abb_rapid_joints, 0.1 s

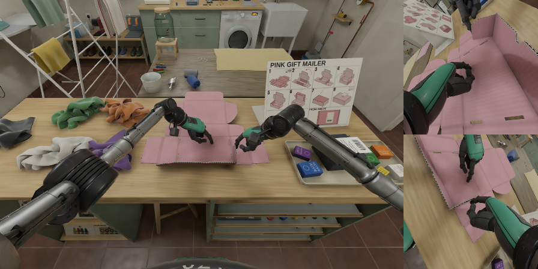R joints 31 44 -41 104 49 -74 7, 459 -179 70, -18 -12 -98, 83 52 -22, 0, tips 33 78 94, 29 110 121, 6 40 64, -10 37 59, -22 37 55. L joints 51 6 -41 43 67 -65 -66, 565 20 11, 0 0 -100, -20 98 0, 0, tips 33 -78 94, 29 -109 122, 6 -40 64, -10 -37 59, -22 -38 54. Torso joints 364. Base. Head 0 46. Camera 90 0 572, 68 0 -73, 0 -100 0
T_ROB_R: MoveAbsJ [31.5,44.0,-40.8,104.0,48.9,-73.9,7.2], vmax, fine, tool0;
T_ROB_R: g_MoveTo 0.0;
T_ROB_R: Set_thumb [32.6,77.8,94.2];
T_ROB_R: Set_index [29.2,110.1,121.0];
T_ROB_R: Set_middle [5.5,40.1,63.7];
T_ROB_R: Set_ring [-9.8,37.4,58.5];
T_ROB_R: Set_little [-21.7,37.2,54.8];
T_ROB_L: MoveAbsJ [51.0,6.0,-41.1,43.1,67.4,-65.4,-66.0], vmax, fine, tool0;
T_ROB_L: g_MoveTo 0.0;
T_ROB_L: Set_thumb [33.1,-78.2,94.2];
T_ROB_L: Set_index [28.9,-109.4,121.6];
T_ROB_L: Set_middle [5.5,-40.2,63.8];
T_ROB_L: Set_ring [-9.6,-37.4,58.7];
T_ROB_L: Set_little [-22.1,-37.5,54.2];
Set_torso [364.1];
Set_base [0.0,0.0,0.0];
Set_head [0.0,45.7];

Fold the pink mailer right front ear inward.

T_ROB_R: MoveAbsJ [27.6,47.8,-39.3,107.4,46.5,-70.1,14.4], vmax, fine, tool0;
T_ROB_R: Set_thumb [32.6,78.4,94.5];
T_ROB_R: Set_index [29.2,109.8,121.1];
T_ROB_R: Set_ring [-9.8,37.6,59.3];
T_ROB_R: Set_little [-21.4,37.2,54.7];
T_ROB_L: MoveAbsJ [51.7,5.0,-42.9,40.3,65.2,-65.1,-65.7], vmax, fine, tool0;
T_ROB_L: Set_thumb [33.1,-78.1,94.3];
T_ROB_L: Set_index [27.1,-86.4,126.6];
T_ROB_L: Set_middle [5.5,-39.8,63.9];
T_ROB_L: Set_ring [-9.6,-37.5,58.6];
T_ROB_L: Set_little [-21.9,-37.4,54.8];
Set_base [0.0,-0.1,0.0];
Set_head [0.2,45.7];
